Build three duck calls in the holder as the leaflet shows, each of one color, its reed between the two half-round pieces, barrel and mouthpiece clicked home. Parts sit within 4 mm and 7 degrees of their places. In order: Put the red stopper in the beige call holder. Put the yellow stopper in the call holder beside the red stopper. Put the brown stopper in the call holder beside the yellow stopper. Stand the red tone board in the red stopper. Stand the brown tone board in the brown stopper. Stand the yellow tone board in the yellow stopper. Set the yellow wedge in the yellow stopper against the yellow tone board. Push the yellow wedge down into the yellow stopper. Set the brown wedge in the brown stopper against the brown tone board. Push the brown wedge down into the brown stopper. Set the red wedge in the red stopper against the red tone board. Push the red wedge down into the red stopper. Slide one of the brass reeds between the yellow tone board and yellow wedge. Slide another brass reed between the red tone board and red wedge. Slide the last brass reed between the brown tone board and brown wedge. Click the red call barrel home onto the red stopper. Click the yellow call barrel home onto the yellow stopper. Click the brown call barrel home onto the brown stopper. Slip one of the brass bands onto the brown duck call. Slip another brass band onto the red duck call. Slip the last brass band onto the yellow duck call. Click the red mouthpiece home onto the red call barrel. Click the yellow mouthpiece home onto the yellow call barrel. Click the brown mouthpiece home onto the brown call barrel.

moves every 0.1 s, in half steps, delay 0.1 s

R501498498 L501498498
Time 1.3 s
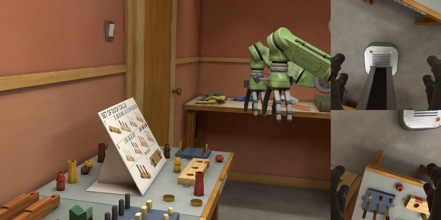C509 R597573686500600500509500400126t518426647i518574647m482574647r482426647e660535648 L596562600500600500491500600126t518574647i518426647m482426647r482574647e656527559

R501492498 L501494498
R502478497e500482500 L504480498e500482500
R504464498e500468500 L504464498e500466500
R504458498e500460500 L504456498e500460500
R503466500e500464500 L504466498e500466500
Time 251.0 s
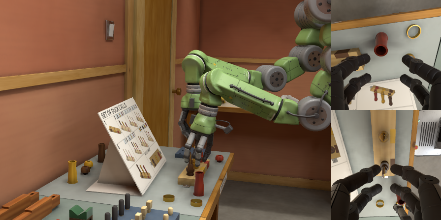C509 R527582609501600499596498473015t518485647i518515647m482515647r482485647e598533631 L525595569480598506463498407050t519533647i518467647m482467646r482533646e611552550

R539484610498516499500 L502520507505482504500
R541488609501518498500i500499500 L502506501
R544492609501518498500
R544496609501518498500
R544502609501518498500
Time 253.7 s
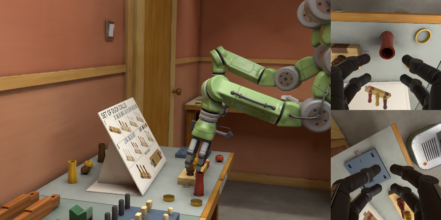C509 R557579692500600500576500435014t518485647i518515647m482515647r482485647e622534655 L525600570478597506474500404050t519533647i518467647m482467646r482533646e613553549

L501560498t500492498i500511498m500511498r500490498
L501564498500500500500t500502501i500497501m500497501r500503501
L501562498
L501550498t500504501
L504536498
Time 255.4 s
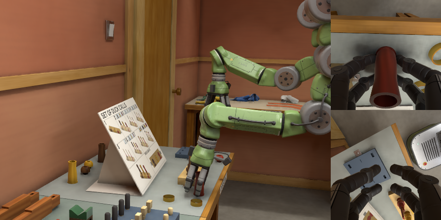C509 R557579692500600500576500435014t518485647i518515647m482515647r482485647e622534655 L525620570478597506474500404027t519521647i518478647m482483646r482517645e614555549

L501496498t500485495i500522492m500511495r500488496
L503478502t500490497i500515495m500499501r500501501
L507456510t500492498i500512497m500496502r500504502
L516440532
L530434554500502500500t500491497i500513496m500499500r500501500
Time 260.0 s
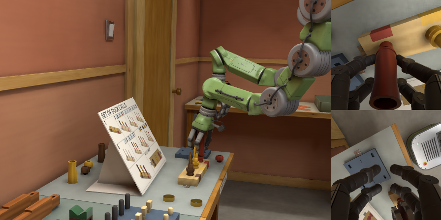C509 R557579692500600500576500435014t518485647i518515647m482515647r482485647e622534655 L533607647479597513442499419024t518520646i518480646m482496641r482505641e593547577

L506526492498500496500
L506524492
L506520492
L504512495
L501502498
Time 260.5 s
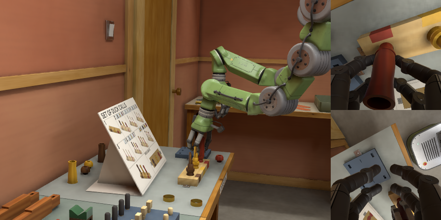C509 R557579692500600500576500435014t518485647i518515647m482515647r482485647e622534655 L532608647481597513442500419022t518518645i518480646m482496641r482505641e592547578

L501496498
L501492498
L503492500500500500500
Lt500472486i500543475m500524485r500476485
Lt500478491i500535483m500517491r500483491
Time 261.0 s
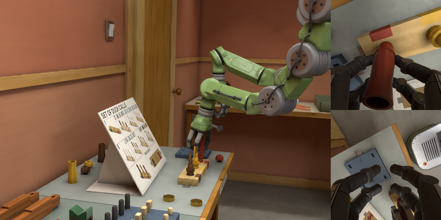C509 R557579692500600500576500435014t518485647i518515647m482515647r482485647e622534655 L532607647482598512442499419022t518517645i518480646m482496641r482505641e591547578

Lt500485495i500527489m500508497r500491497
Li500526489r500491496
L501498498t500483493
hold
L500498497500498500500t500486495i500519493m500507497r500493497
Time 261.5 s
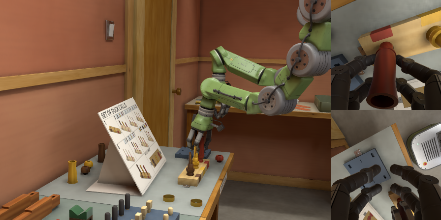C509 R557579692500600500576500435014t518485647i518515647m482515647r482485647e622534655 L532607647482598512442499419024t518520647i518480646m482495642r482506642e591547578

L501500496501492498500t500495499i500507498m500502499r500498499
L499504494504488498500t500501500i500501500m500499500r500501500
L499506494505486496500t500501500i500499500m500499500r500501500
L499506494505486496500t500501500m500498500r500502500
L499504494501488498500t500501500i500499500m500498500r500502500
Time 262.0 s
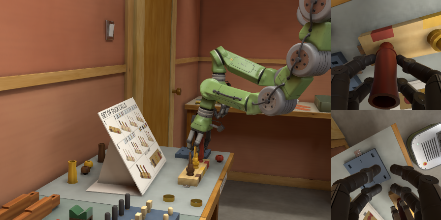C509 R557579692500600500576500435014t518485647i518515647m482515647r482485647e622534655 L532608647482598513448502415028t518522647i518478647m482493642r482508643e591547578

L501502496500494500500t500505499i500496499m500492501r500508501
Lt500512499i500489499m500481503r500518503
Lt500512499i500487499m500480503r500520503
L500498497t500505500i500492500m500484503r500516502
Li500499500m500491501r500509501
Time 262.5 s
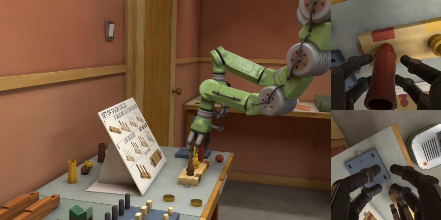C509 R557579692500600500576500435014t518485647i518515647m482515647r482485647e622534655 L532609646483598513453503412048t518533646i518468646m482478645r482522645e591547578

Lm500495501
Li500503500
L501496498
L501492498i500501500
L501478498
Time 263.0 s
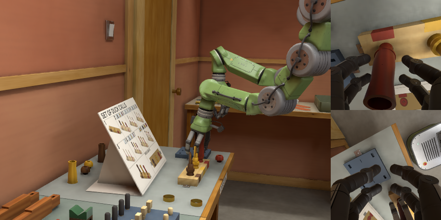C509 R557579692500600500576500435014t518485647i518515647m482515647r482485647e622534655 L532608646482598513452503412049t518532646i518468646m482469647r482531646e591547578

L502460497
L502436497r500501500
L501424498
L501432498
L499448502
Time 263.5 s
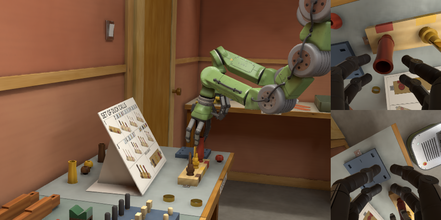C509 R557579692500600500576500435014t518485647i518515647m482515647r482485647e622534655 L532594646482598513452503412049t518532646i518468646m482469647r482532646e591546578

L485468507
L469480515
L461486519
L464488518
L477492511
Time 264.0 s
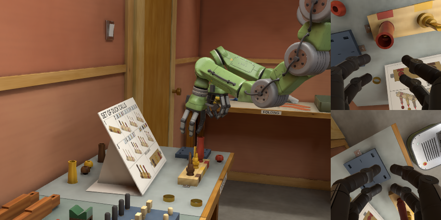C509 R557579692500600500576500435014t518485647i518515647m482515647r482485647e622534655 L525588650483598513452503412049t518532646i518468646m482469647r482532646e586542583

hold
hold
hold
hold
L502474497m500501500
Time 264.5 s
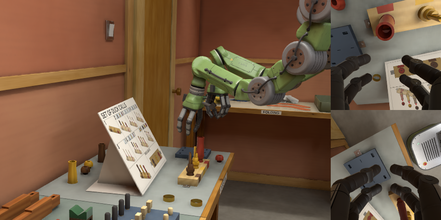C509 R557579692500600500576500435014t518485647i518515647m482515647r482485647e622534655 L523587651482598513452503412049t518532646i518468646m482469647r482532646e584540585

L502446497t500496499i500506499m500507499r500494499
L501418496t500499500i500501500m500501500r500499500
L501402491499500502500t500495499i500508499m500507499r500493499
L500390490t500501501i500498501m500497501r500502501
L500388493500500500500
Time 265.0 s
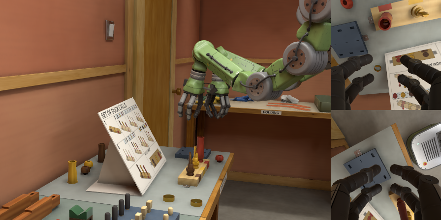C509 R557579692500600500576500435014t518485647i518515647m482515647r482485647e622534655 L523569650481597513452502412041t518529646i518472646m482473646r482528646e582536586

L500390497
L500396503500500497500m500498500
L502418507
L504444505e492452511
L503470502e498470503
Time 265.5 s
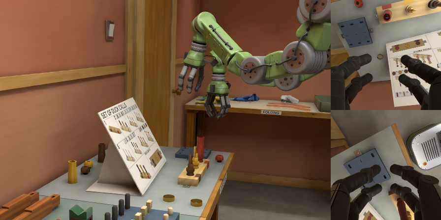C509 R557579692500600500576500435014t518485647i518515647m482515647r482485647e622534655 L523545651482598513452503412046t518531647i518469647m482470647r482531647e578524591

hold
hold
hold
hold
B504499500
B512498500
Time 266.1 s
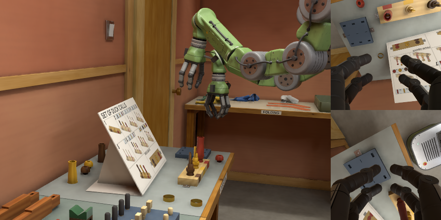C509 R557579692500600500576500435014t518485647i518515647m482515647r482485647e622534655 L523542651483598513452503412046t518531647i518469647m482469647r482531647e578520592

B521497500
B530496500
B537495500
B544493500
B548493500
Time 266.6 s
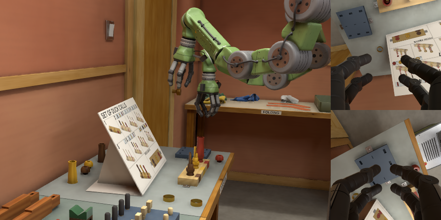C509 R544579698500600500576500435014t518485647i518515647m482515647r482485647e611534659 L511542656482598513452503412046t518531647i518469647m482469647r482531647e566520597

B552492500
B553492500
B554492500
B553493500
B551493500
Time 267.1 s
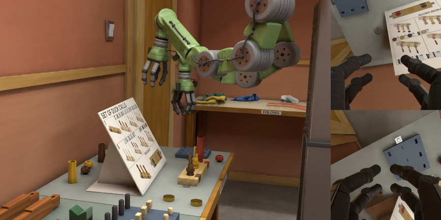C509 R518579709500600500576500435014t518485647i518515647m482515647r482485647e586534671 L485542668483598513452503412046t518531647i518469647m482469647r482531647e542520608

B548493500
B543494500
B536495500
B528496500
B520497500
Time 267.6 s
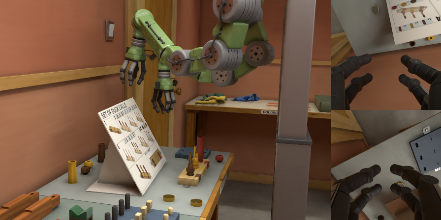C509 R497579719500600500576500435014t518485647i518515647m482515647r482485647e564534680 L463543677483598513452503412046t518531647i518469647m482469647r482531647e519520617

B511498500
hold
hold
hold
hold
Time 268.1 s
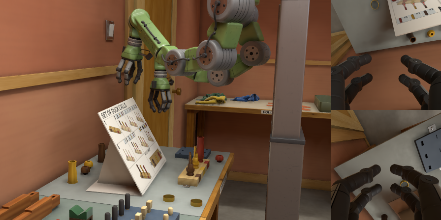C509 R494579720500600500576500435014t518485647i518515647m482515647r482485647e559534682 L461542679482598513452503412046t518531647i518469647m482469647r482531647e515520619

hold
hold
hold
hold
hold
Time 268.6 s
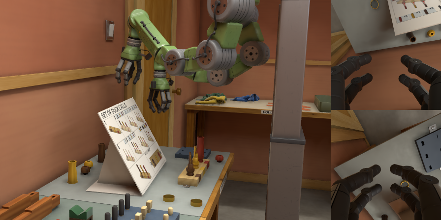C509 R493579720500600500576500435014t518485647i518515647m482515647r482485647e559534682 L460542679483598513452503412046t518531647i518469647m482469647r482531647e514520620

L495494476500498500500
L480500456501494498500e496494475
L466514431501482496500e495498459
L459528413503468492500e493512452
L456536404503460492500
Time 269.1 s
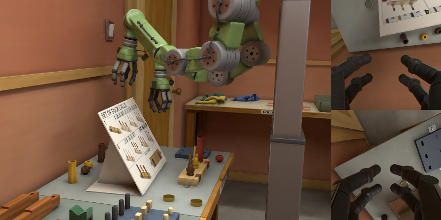C509 R494579720500600500576500435014t518485647i518515647m482515647r482485647e559534682 L455544669483598512461504408046t518531647i518469647m482469647r482531647e514519615

L458538402503454490500
L459540401501450488500
L462540400500446490500e489514457
L464542400501444491500e492512457
L464542400501442491500e489516460
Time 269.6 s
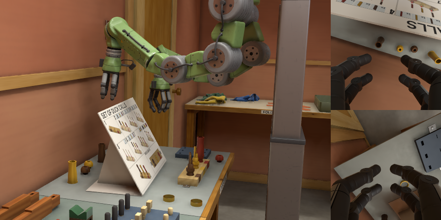C509 R494579720500600500576500435014t518485647i518515647m482515647r482485647e559534682 L444555643488599508505508400046t518531647i518469647m482469647r482531647e511525602

L464546400500440490500
L465548402500440490500
L465552405500440493500
L466558408499440494500
L467562414499442494500
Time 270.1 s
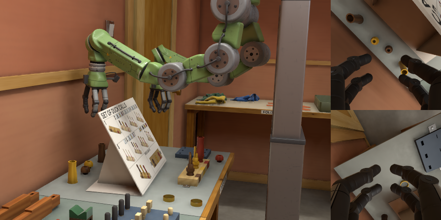C509 R494579720500600500576500435014t518485647i518515647m482515647r482485647e559534682 L434568617494600504557507418046t518531647i518469647m482469647r482531647e508531592

L467566416499442494500
L465570420499446494500
L464574424498450496500
L465576430497454498500
L469574438497460498500
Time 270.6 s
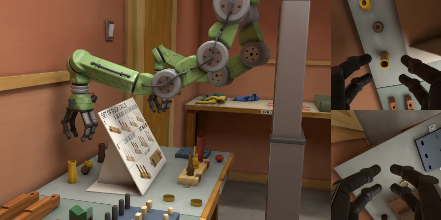C509 R494579720500600500576500435014t518485647i518515647m482515647r482485647e559534682 L425587596499600501589502455046t518531647i518469647m482469647r482531647e502536585

L475562452498470499500
L484544468500482500500
L493522485499492502500
L501506496
hold
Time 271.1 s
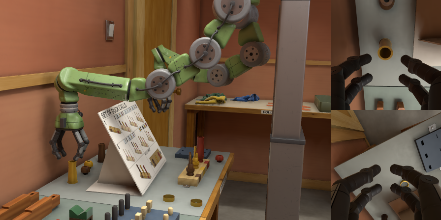C509 R494579720500600500576500435014t518485647i518515647m482515647r482485647e559534682 L420599587500600500596500474046t518531647i518469647m482469647r482531647e497536581

hold
hold
hold
L502500501
L502502501
hold
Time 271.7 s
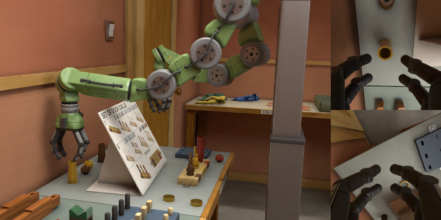C509 R494579720500600500576500435014t518485647i518515647m482515647r482485647e559534682 L420599587500600500596500473046t518531647i518469647m482469647r482531647e497536581

hold
hold
L502512501t500498500i500502500m500502500r500498500
L500526503t500493498i500509498m500509498r500491498
L502536501t500498500i500502500m500502500r500498500
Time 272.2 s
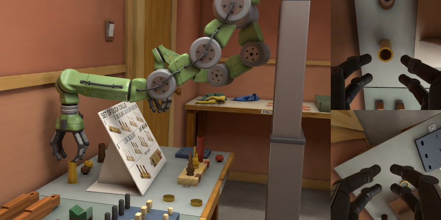C509 R494579720500600500576500435014t518485647i518515647m482515647r482485647e559534682 L420602587500600500596500473044t518530647i518470647m482470647r482530647e497536581

L500538500
L501534498
L503524500
L503510500
hold
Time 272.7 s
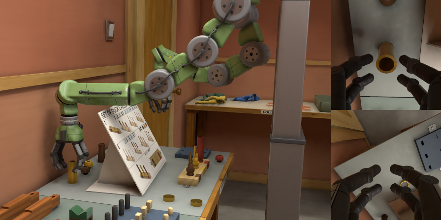C509 R494579720500600500576500435014t518485647i518515647m482515647r482485647e559534682 L419610587500600500596500473041t518528647i518472647m482472647r482528647e496536581

hold
Lt500497500i500503500m500503500r500497500
Lt500491500i500509500m500509500r500491500
Lt500488500i500513500m500512500r500488500
Li500509500m500509500r500491500
Lt500495499i500508498m500508498r500493498
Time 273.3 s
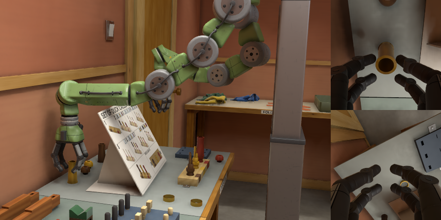C509 R494579720500600500576500435014t518485647i518515647m482515647r482485647e559534682 L419610587500600500596500473026t518521647i518478647m482479647r482521647e496536581

Lt500490495i500515493m500514494r500487494
Lt500484493i500524489m500520490r500480491
Lt500484493
L503496500t500483493i500523490m500511495
L503480500m500510496
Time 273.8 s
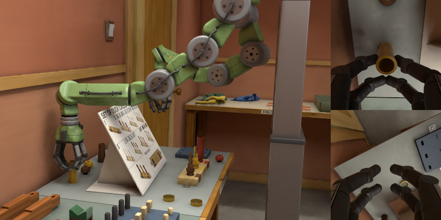C509 R494579720500600500576500435014t518485647i518515647m482515647r482485647e559534682 L419610587500600500596500473020t518518646i518482646m482494641r482506642e496536581

L506458499502500501500
L514434495
L523418489500500503500
L522406487502500504500
L518402486500500503500
